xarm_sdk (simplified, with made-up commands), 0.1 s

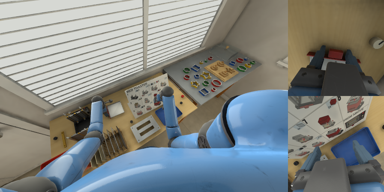R 478 -276 162, 29 -4 -96, -13 -99 1, 94. L 575 224 14, 0 0 -100, 99 17 0, 60. Base. Camera 99 -19 874, 54 -15 -83, -27 -96 0
right.set_servo_cartesian([478.5, -276.0, 161.7, 179.7, -17.1, -7.3])
right.set_gripper_position(850)
left.set_servo_cartesian([574.9, 223.8, 14.0, -179.9, -0.1, 99.7])
left.set_gripper_position(539)
base.move(0.0, 0.0, 0.0)

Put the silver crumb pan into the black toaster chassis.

right.set_servo_cartesian([478.5, -276.0, 161.6, 179.7, -17.1, -7.3])
left.set_servo_cartesian([574.8, 223.8, 13.7, -179.9, -0.1, 99.7])
left.set_gripper_position(178)
base.move(0.1, 0.0, 0.0)
